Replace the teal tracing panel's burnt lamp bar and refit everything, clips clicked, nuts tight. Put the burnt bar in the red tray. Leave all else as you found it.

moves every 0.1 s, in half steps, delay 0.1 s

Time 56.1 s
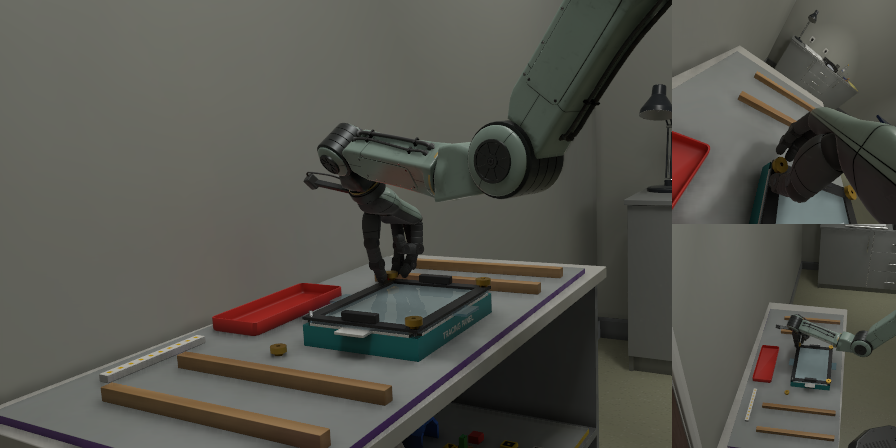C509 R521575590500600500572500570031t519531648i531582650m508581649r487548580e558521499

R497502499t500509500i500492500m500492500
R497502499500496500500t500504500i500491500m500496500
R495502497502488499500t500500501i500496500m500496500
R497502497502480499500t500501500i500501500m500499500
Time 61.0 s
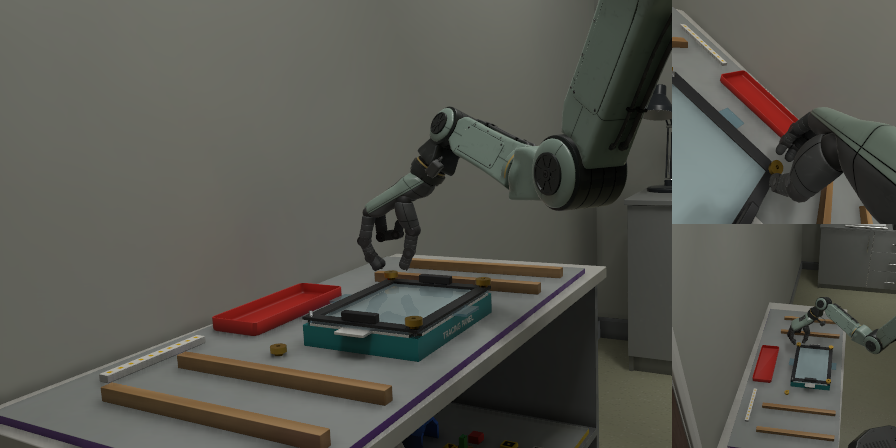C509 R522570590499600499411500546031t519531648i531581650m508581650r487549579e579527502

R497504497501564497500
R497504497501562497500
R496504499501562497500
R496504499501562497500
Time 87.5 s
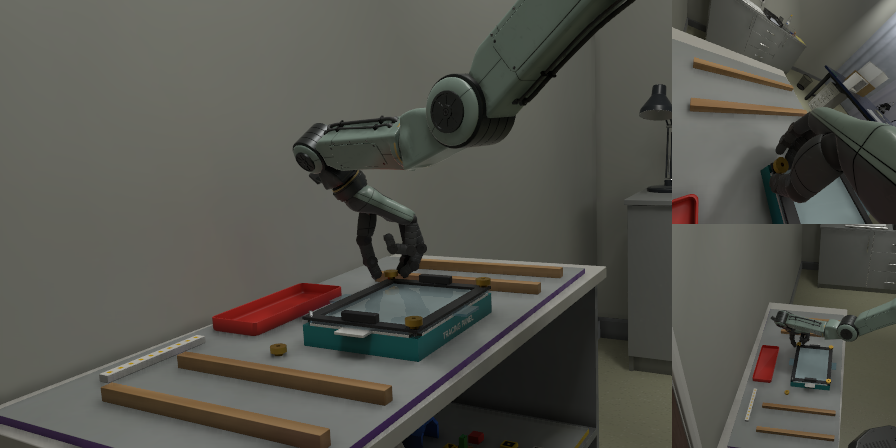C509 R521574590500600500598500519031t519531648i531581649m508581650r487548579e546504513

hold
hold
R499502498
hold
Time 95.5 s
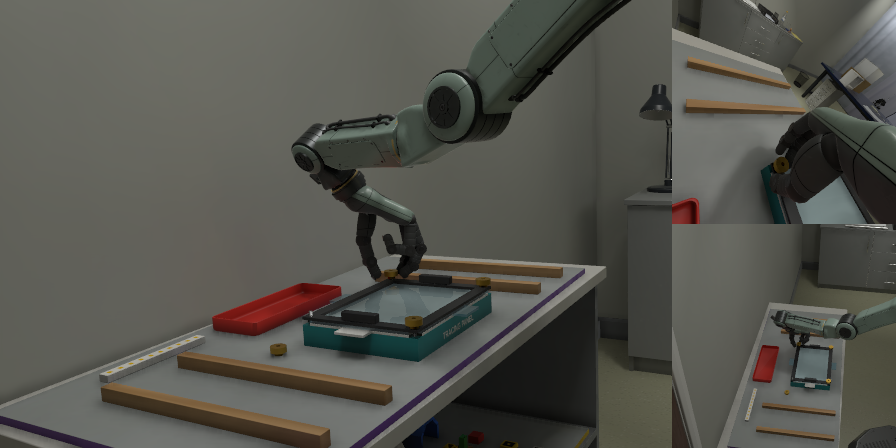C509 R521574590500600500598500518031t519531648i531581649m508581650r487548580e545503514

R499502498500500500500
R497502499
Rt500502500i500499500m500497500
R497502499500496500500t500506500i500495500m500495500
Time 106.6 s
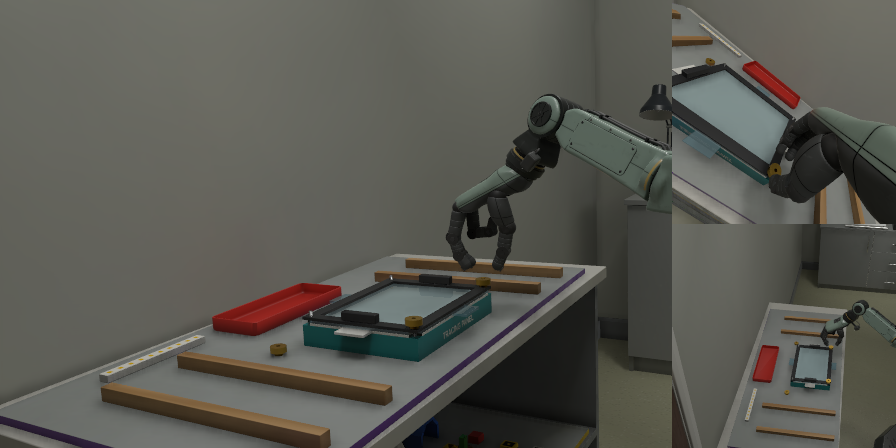C509 R559568566500600500416500554034t520529649i531582650m508583650r487548580e624533477

hold
hold
hold
hold
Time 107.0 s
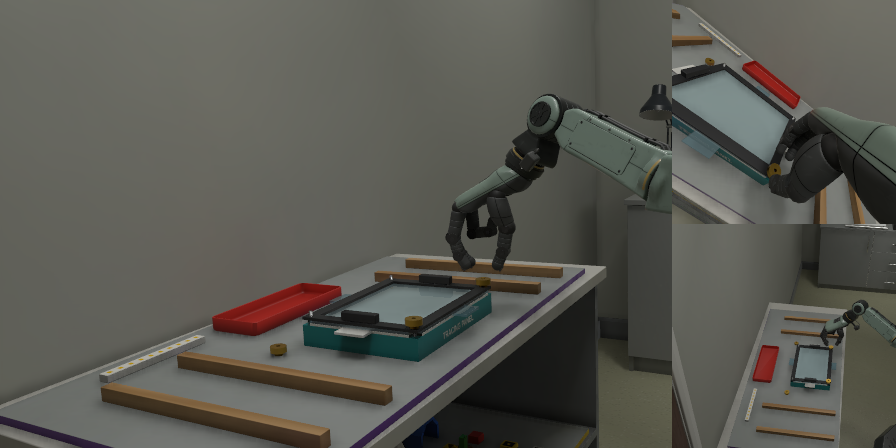C509 R559567565500600500416500554034t520529649i531582650m508583650r487548580e624533477

hold
hold
R502500493
R503504495
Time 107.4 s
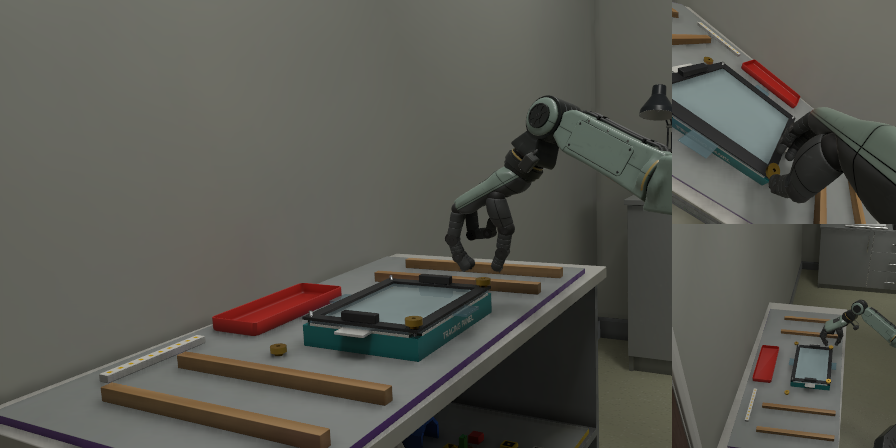C509 R559568566500600500416500554034t520529649i531582650m508583650r487548580e624533477

hold
hold
R501500496
hold
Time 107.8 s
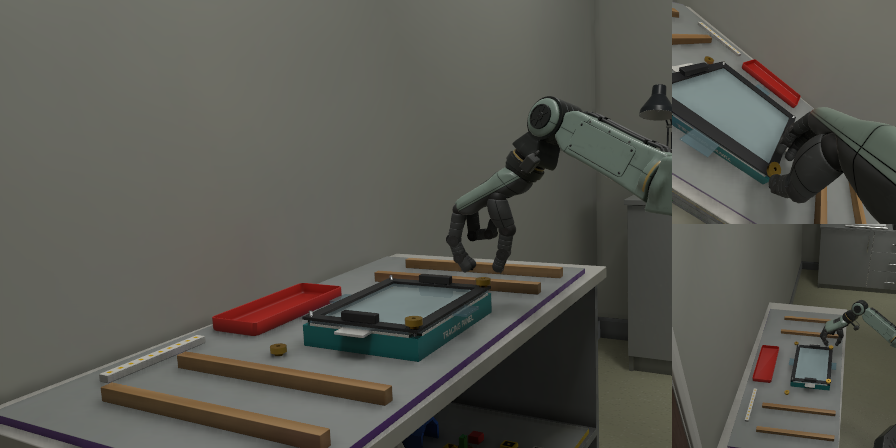C509 R559568565500600500416500554034t520529649i531582650m508583650r487548580e624533477

hold
hold
R502500499
hold
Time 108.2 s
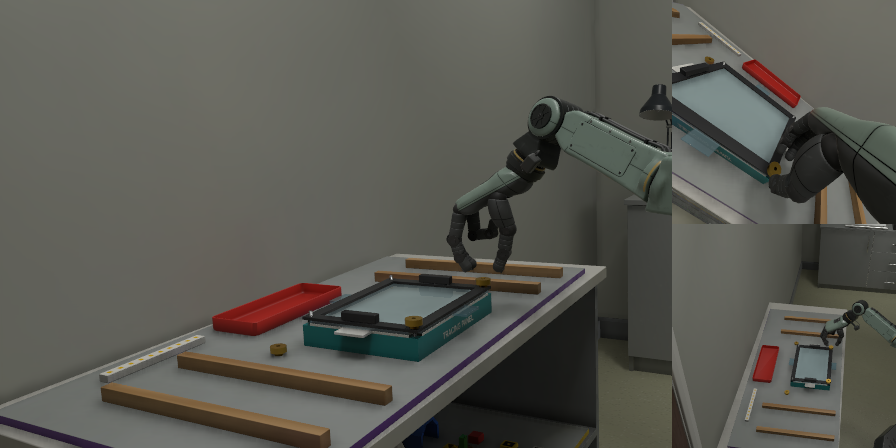C509 R559568565500600500416500554034t520529649i531582650m508583650r487548580e624533477

hold
hold
R498514501t500501500m500499500
R495526504t500502500
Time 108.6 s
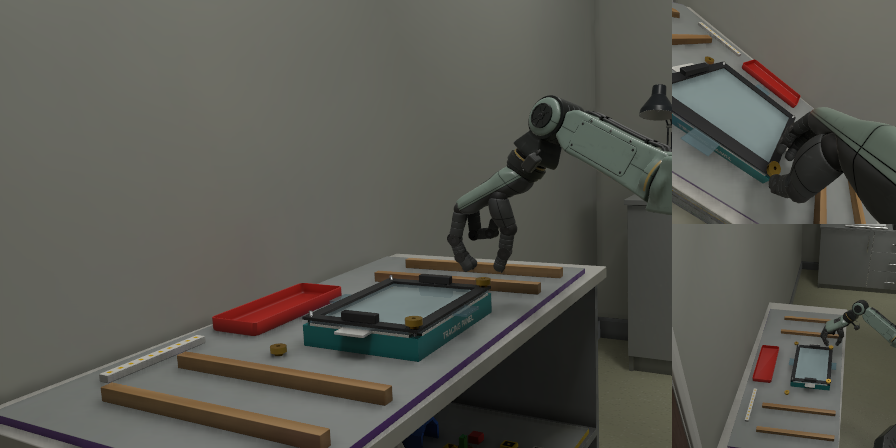C509 R560568565500600500416500554034t520529649i531582650m508583650r487548580e624533477

R496530501t500508499i499497500m500496499r500500498
R497526499t499500500i500501500m499500500r499500500
R499516496t500499500i500499500m500500501r500500501
R499506498r500500501
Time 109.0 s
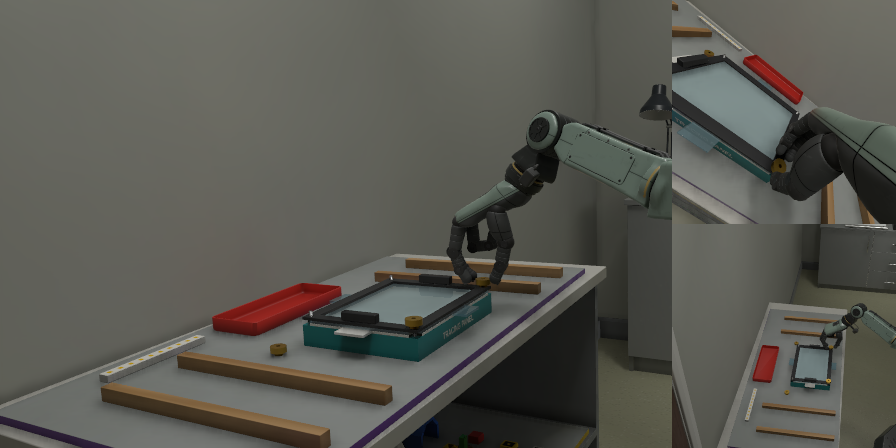C509 R559574566500600500416500554029t519533648i531582650m508581649r486548579e624533477

Rt500499500
hold
Rt500501500m500497499
R501500496502498499500t500505500i500496500m500494499
R501500496502496499500t500508500i500493500
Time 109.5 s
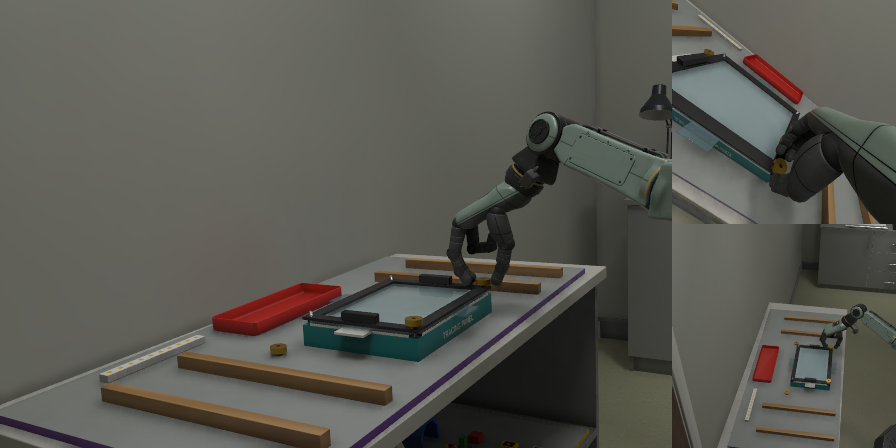C509 R559574566500600500416500554031t520531648i531581650m508581650r486548580e624533477

R501502496500496500500t500504500i500491500m500495500
R499502498500494500500t500498500i500496500m500496500
R499500498500490500500t500501500i500501500m500501500
R499502498500480500500t501508498i499499499m500499499r500500499
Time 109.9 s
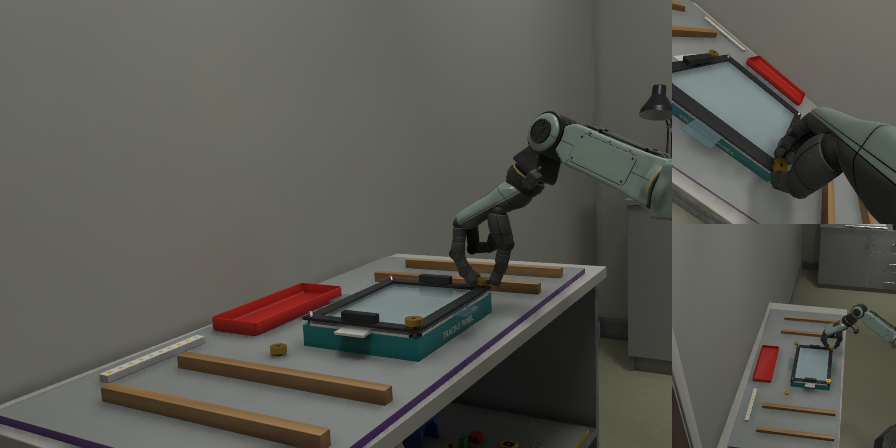C509 R559574566500600501414500550020t519535649i531574650m508574650r486548580e624533477

R501502497500460500500t501515496i499495498m499495498r500500496
R499500498500440500500t501518495i499492498m499493497
R500500500500430500500r500500496
R498498501500428500500i499492498m500494498r500500497
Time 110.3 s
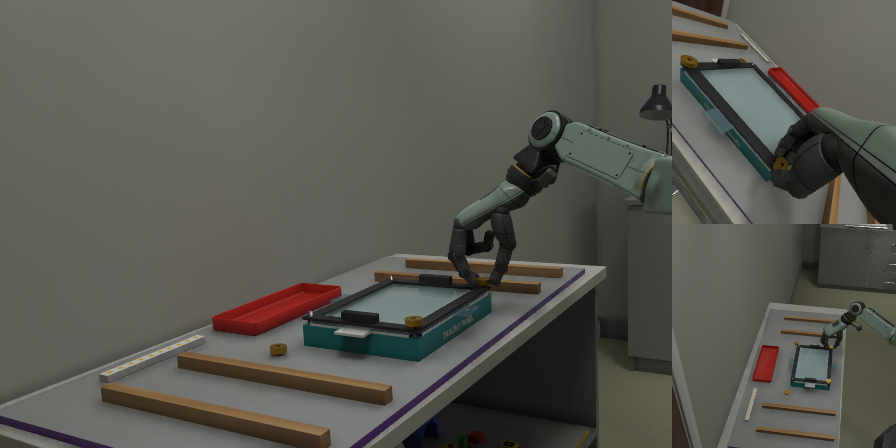C509 R559575566500600501403500523016t521538648i531573649m507573649r486548577e623531483

R498498501498428501500r500500497
R498500501498428501500r500501497
R498500501499428498500t499515495r500501497
R497498499499428498500
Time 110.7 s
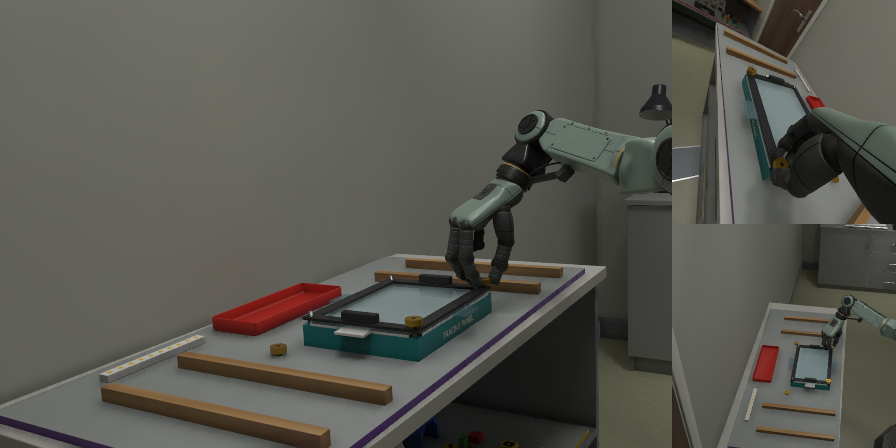C509 R560575566500600501405500469015t521539648i531573650m507573649r486549573e619522498

R497500499500430500500t498515495r500501497
R499500498500434500500
R499498498499442498500
R497498499499448498500m500494497r500501498
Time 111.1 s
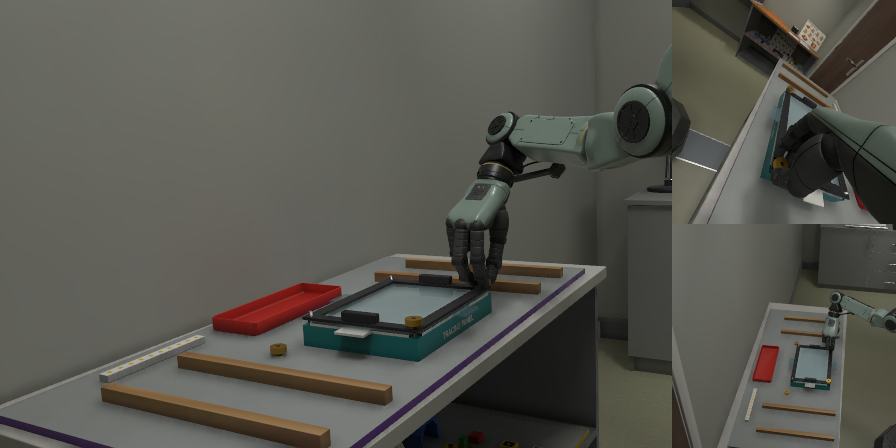C509 R560575566499600501433500426015t521539648i531573650m507573649r486550569e611509512

R499498496501452497500
R499498496502468499500
hold
Rt497514496r500501500
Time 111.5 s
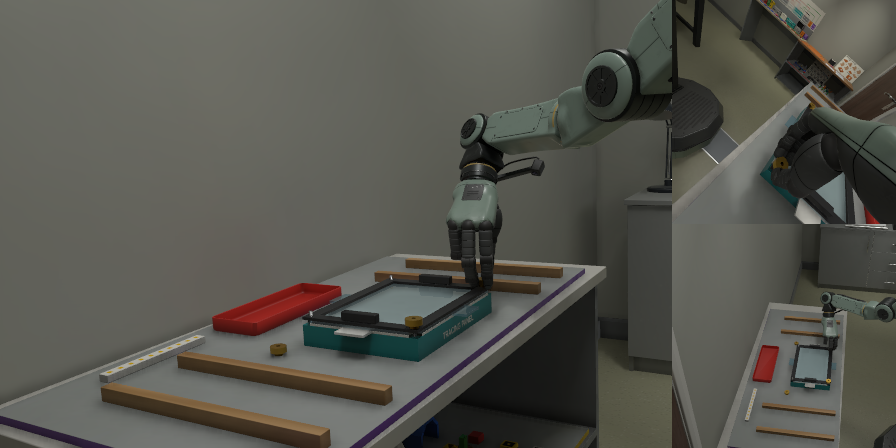C509 R559575566500600500461500408015t521539648i531573650m507573649r486551567e603498519

hold
Rt498512497i498493498m500494498
Rt499505499i499497499m500497499
R501498496t501500500i500501500m500500499r500499500
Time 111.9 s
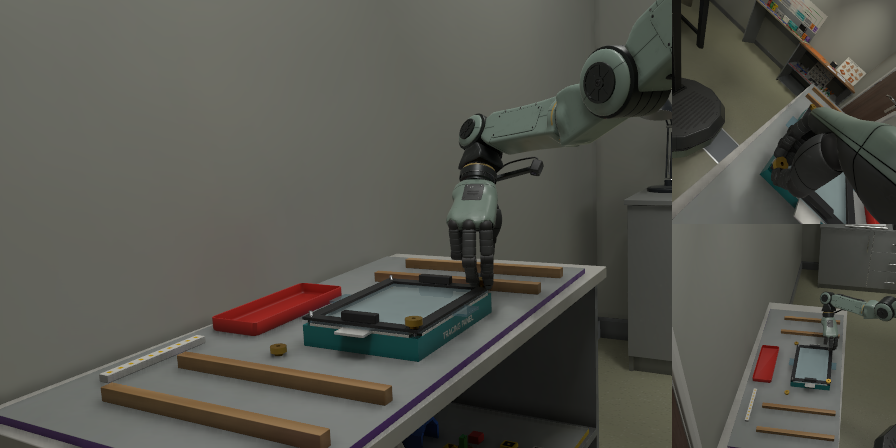C509 R559574566500600500462500408015t520539648i531574650m507574649r486552567e603497520

R501498496500504500500t501500500m500501500
R501498496500508500500t500499500
R501498496502518499500i500501500m500501500
R501496496502530499500t500498500i500502500m500502500
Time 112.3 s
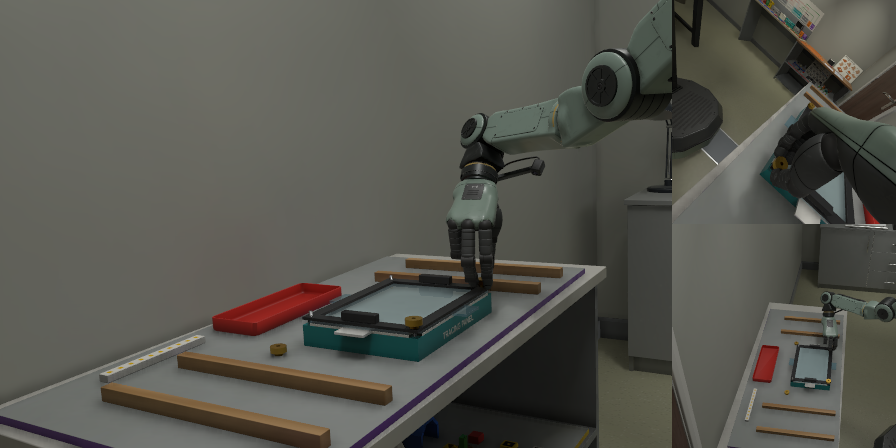C509 R559574566500600500458500409019t521537649i531576650m507575649r486551567e604498519

R501494496500542500500t500494500i500506500m500505500r500499502
R501492496500550500500t499494499i499506499m500505500r500499506
R501492496500554500500t499496500i499504500r500499506
R501490496501562502500i499501500r500499507
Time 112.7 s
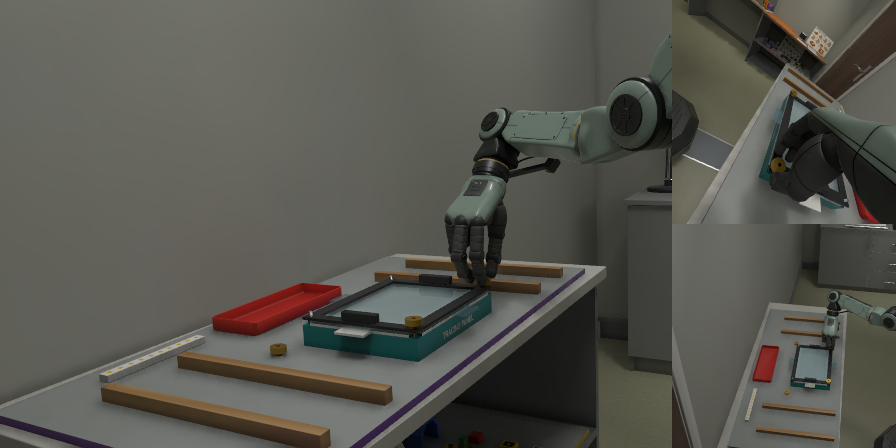C509 R559573566501600501430501428030t521532648i531582650m508580649r486550571e610509512

R500488494501566502500i500499500r500499506
R500492494500572500500i500499500r500499505
R501498496500578500500
R499502496501580502500t499500500r500500502
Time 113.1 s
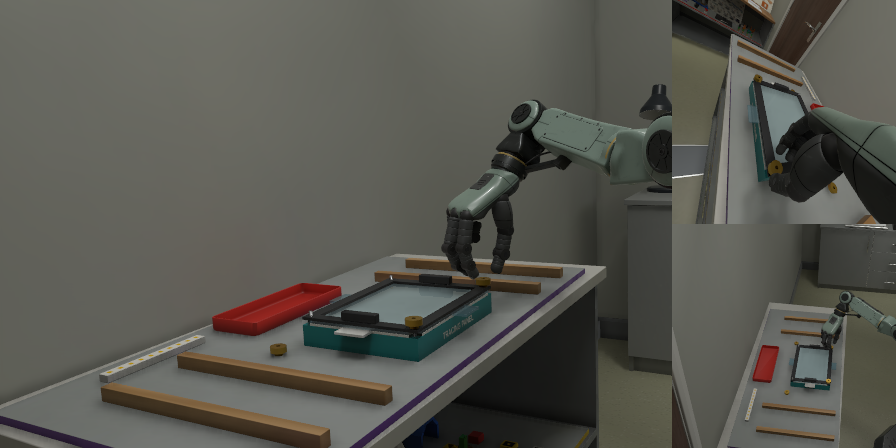C509 R559570566501600500404501473031t520531649i531581650m508581649r487549578e618521500

R499504496501580502500r500500501
R499504496502576499500
R499502496502572499500
R499502496502570499500
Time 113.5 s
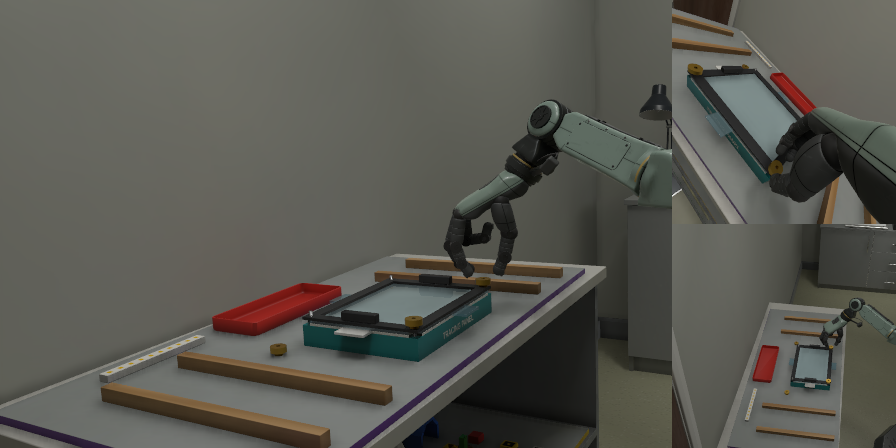C509 R559570566500600500405500532031t519531649i531581650m508581649r486549580e623530484

R499502498502568499500
R497502499502564499500
R497504497502564499500
R497504497502564499500
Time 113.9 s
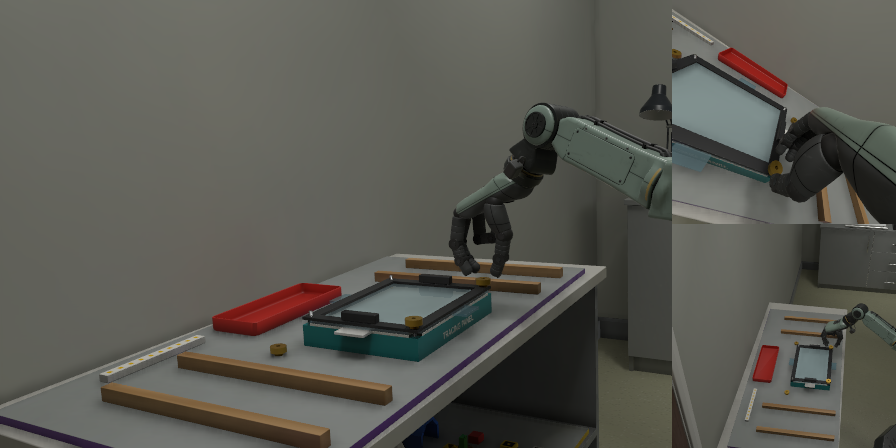C509 R559570566500600500433500574031t519531649i531581650m508581649r486549580e624534473

R499502496502564499500
R497502499502564499500
R497502499501564497500
R497502499501566497500
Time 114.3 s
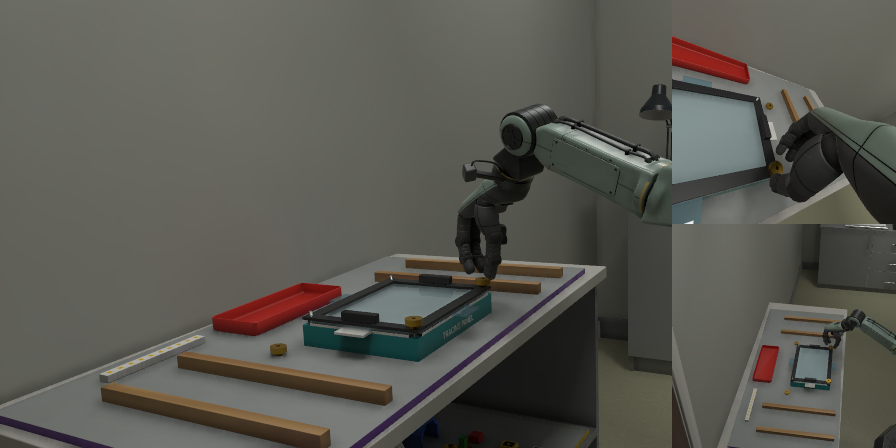C509 R559570566499600500476500597031t519531649i531581650m508581649r486549580e622535469

R497502499499568498500
R499504498499570498500
R497502499499574498500
R497506499499576498500
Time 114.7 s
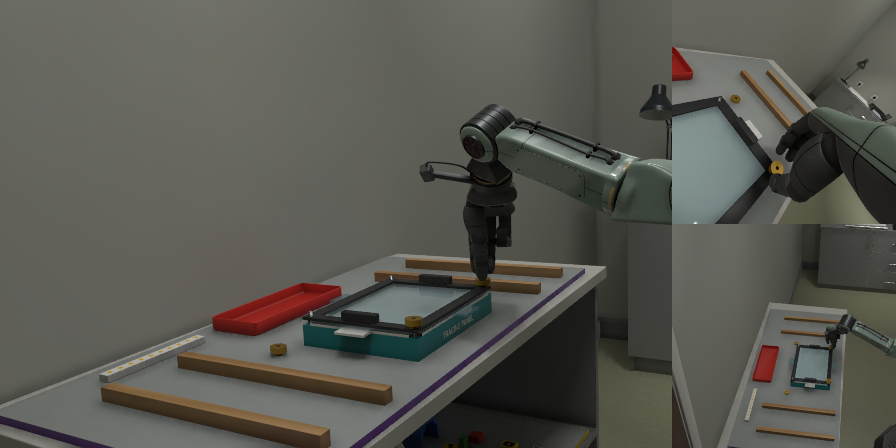C509 R559571566499600500529500596031t519531649i531581650m508581649r486549580e615533472

R497512499499578496500
R499516498499580496500
R500514500499578498500
R499512498499564498500
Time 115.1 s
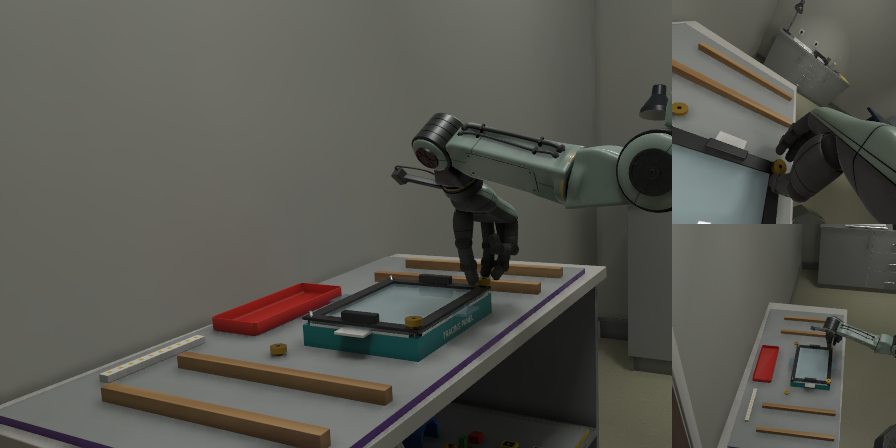C509 R559573566499600501578500562031t519531649i531581650m508581649r486549580e602525481

R499506498497534499500
R501500497497510499500
hold
hold
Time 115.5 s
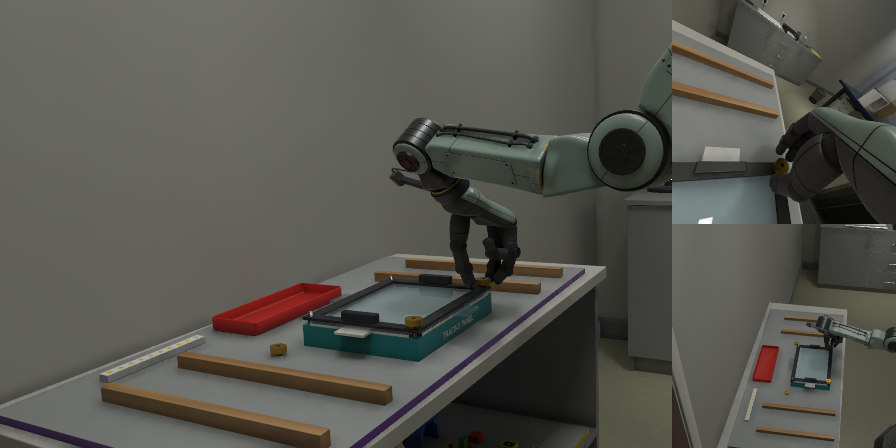C509 R559574566500600500590500543031t519531649i531581650m508581649r486549580e595519487

hold
R497502499500498500500i500499500
R499502498500496500500t500504500i500496500m501497500
R499502496500496500500i500495500m501493500
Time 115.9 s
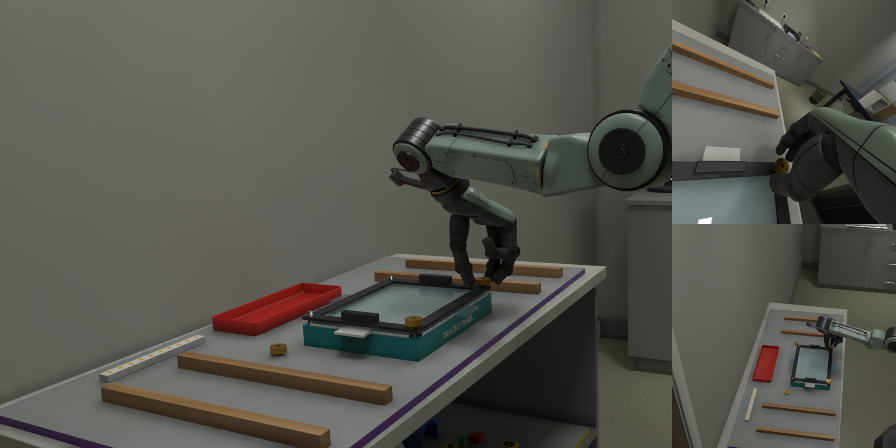C509 R559574566500600500590500544031t519531649i531581650m508581649r486549580e595519488

R499500496500494500500t500504500i500495500m500496500
R499500498500488500500t500504500i500495500m500496500
R499502498502480499500i500496500m500501500
R501502496502456499500t500504500
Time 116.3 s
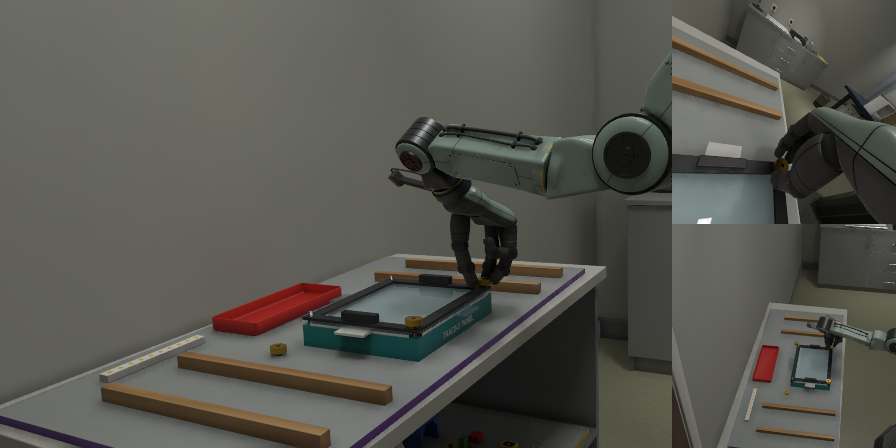C509 R559574566500600500586500551020t519536649i531574650m508576650r486549580e596520486

R499502496500430500500t500503499m500498499
R501502496500420500500t501508497i499496498m500494498r500500497
R503502497500418500500t501514495i499492497m499491497r500500496
R503502497501420502500t500515495i499492497
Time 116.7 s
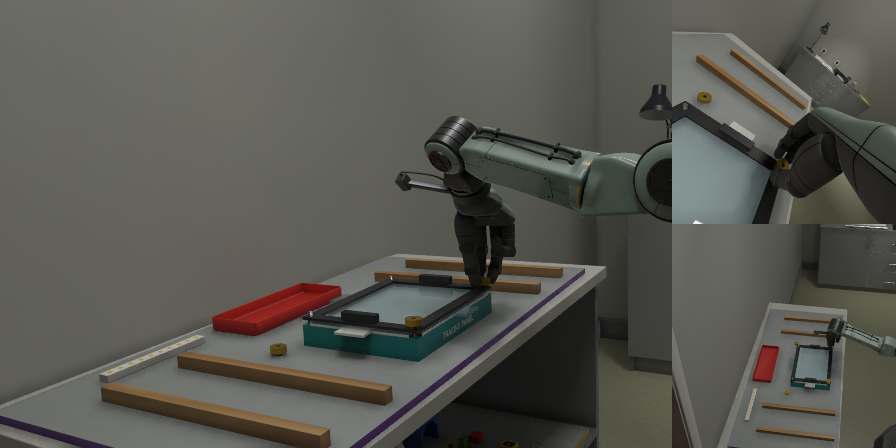C509 R558574566500600500550500587017t521539648i530573650m508576649r486549578e606528478

R503500497503424501500r500500497
R503500497503428501500t498515496r500500497
R504500499501432502500r500500497
R504500499501436502500i499495499r500501497
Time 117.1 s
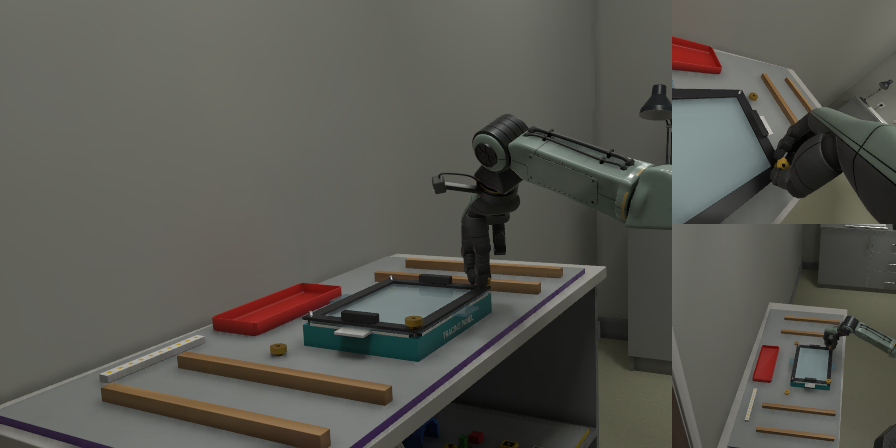C509 R558574565500600500495500600014t522539648i531570649m507575649r487549574e618534470

R504500501501438502500r500501497
R504500501500440500500
R504500501500440500500t497514495r500501497
R503500503501440502500
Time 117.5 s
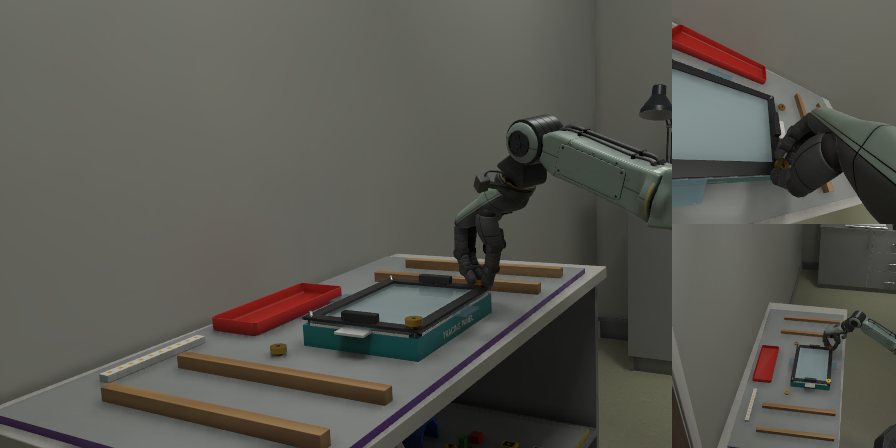C509 R559574565501600500450500587014t522539648i531570649m507575649r486550570e623535469

R503500503501438502500
R503500503500438500500r500501498
R503500503500436500500
R503500503500432500500
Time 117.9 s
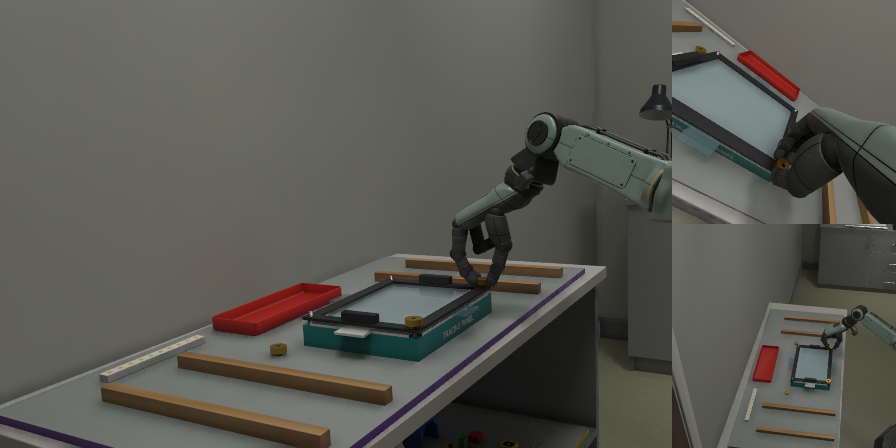C509 R559574565501600501416500554014t521539648i531570649m507575649r486551568e625534474

R502500506498428501500t496514495
R502500506498426501500
R502500506498422501500
R500500506500420500500
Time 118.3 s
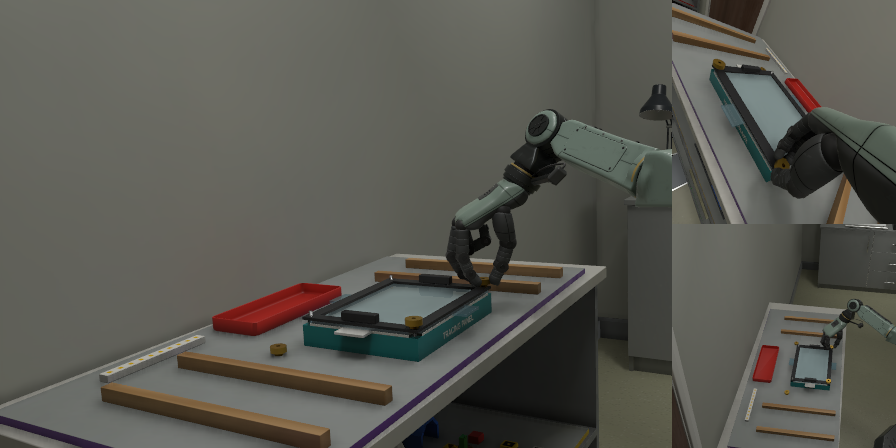C509 R560574565501600501400500502014t521539648i531570649m507575649r486551567e622529487

R498500507500418500500
R497500505498420501500
R497500505498424501500t495514496m501493498
R495500506499430498500
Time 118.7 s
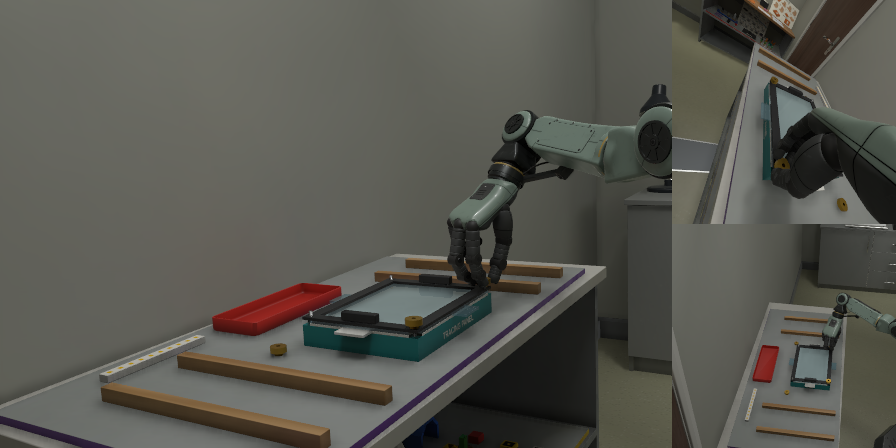C509 R560574565500600501417500444014t521539648i531570649m507575649r486551567e616518503

R495500504499438498500
R496500501500446500500
R496500501500452500500
R496500499500462500500
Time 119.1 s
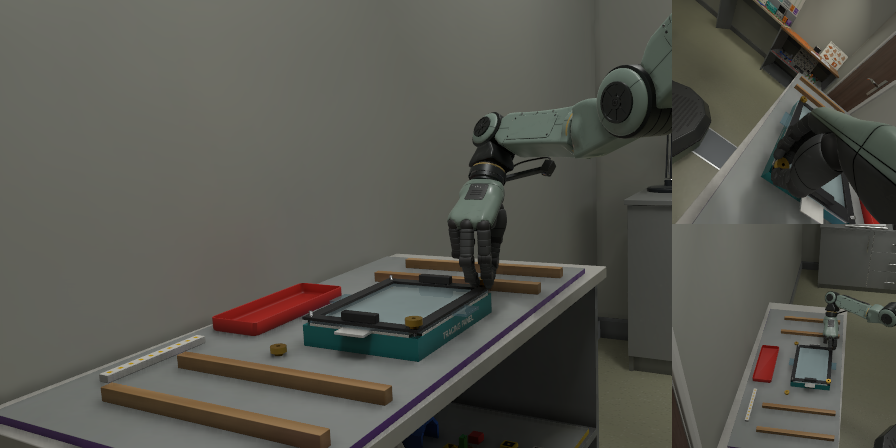C509 R560574566499600500450500413014t521540648i531571649m509576650r486551567e608504515

R495500497502480499500
R495498497502494499500
R495500497
R495500497
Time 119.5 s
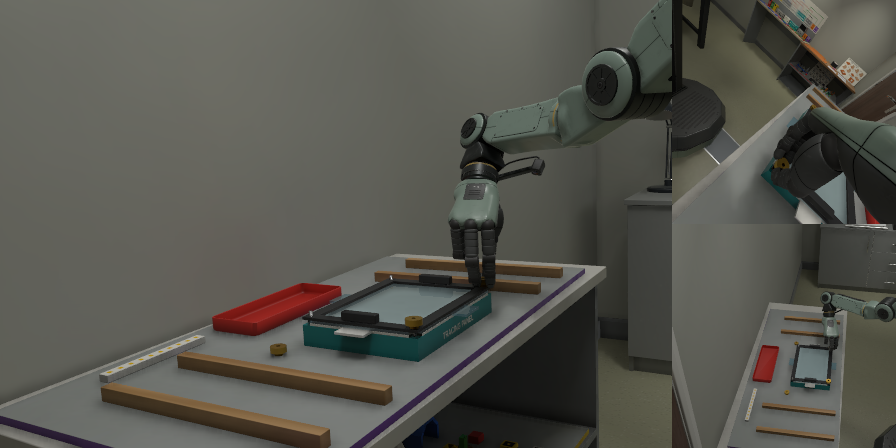C509 R560574566500600500462500407015t521540648i531571649m509576650r486551567e604498519

R501500496500500500500
hold
hold
hold
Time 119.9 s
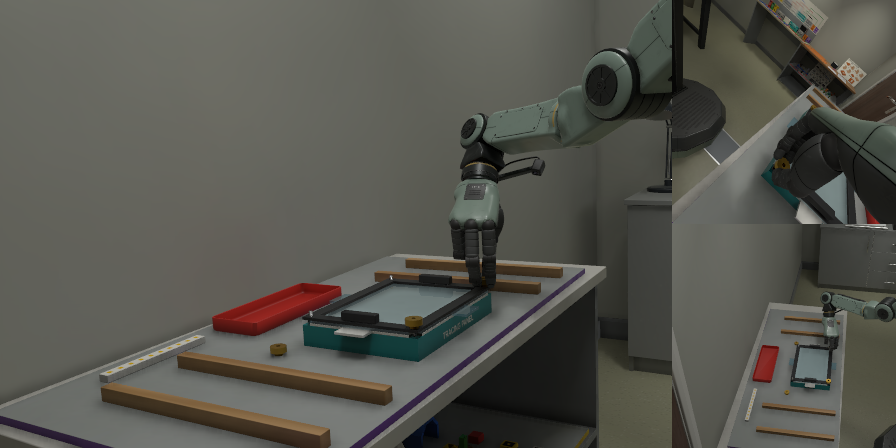C509 R560574566500600500462500407014t519540648i531570649m509576650r486551567e604498519

R494500495t497509497i499497499m499494498
R493500498502502499500t499503499i500499499m500498499
R493500498502506499500t500499500i500501500m500501500
R493498498500510500500
R495498497500520500500t499499500i499501500m500501500
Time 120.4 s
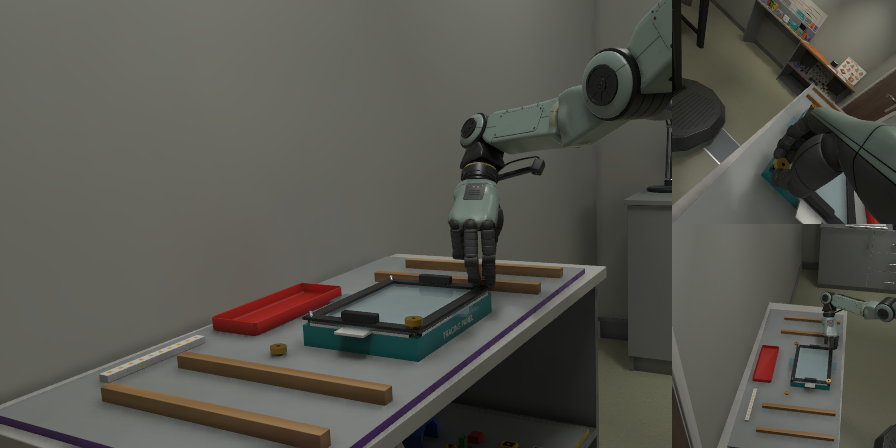C509 R560574566500600500461500408016t520539648i532571649m509577650r486551567e604498519

R497496497500532500500m500501500
R501492496500544500500t499498499i499501499m500504500
R501490496501552502500t499495500i500506500m500505500r500498504
R501490496501556502500t499494500i500508500m500503500r500497507
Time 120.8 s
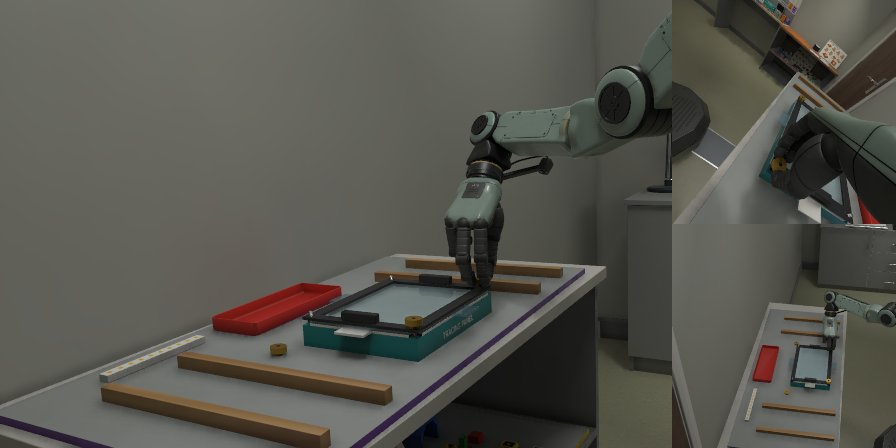C509 R559573566500600500441500419021t520536648i531575650m509578650r486551567e608506514

R501490496500564500500t500496501i500506501r500498509
R501490496500568500500i500502500r500499507
R501494496500574500500r500500505
R501498496501578502500r500500503
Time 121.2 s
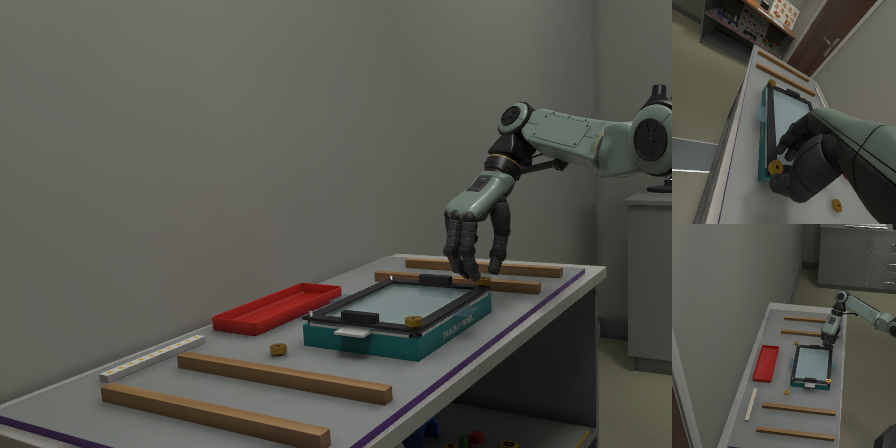C509 R559571566500600501411501455032t519531649i531582650m509582650r487548576e616519503

R501502496501580502500r500500502
R499504496500580500500
R499504496500576500500
R499502496502572499500
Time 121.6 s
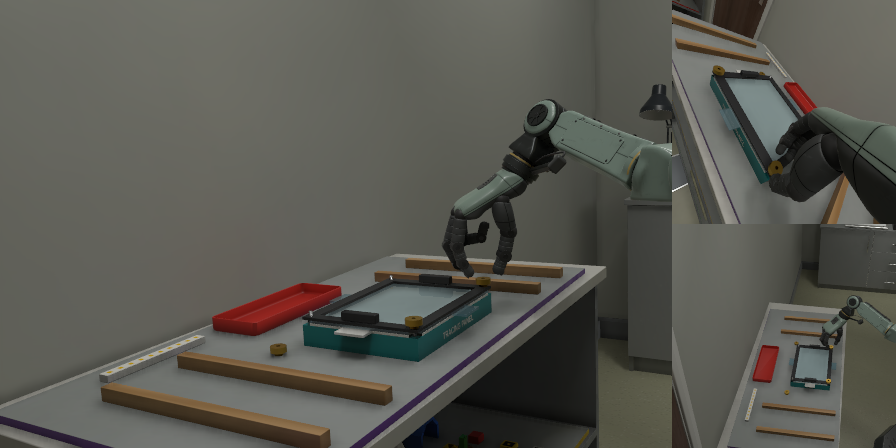C509 R559570566500600500401500514032t519531649i531581650m509582650r486548579e622529487

R499502496502570499500
R499502498502566499500
R499504498502564499500
R499504496502564499500
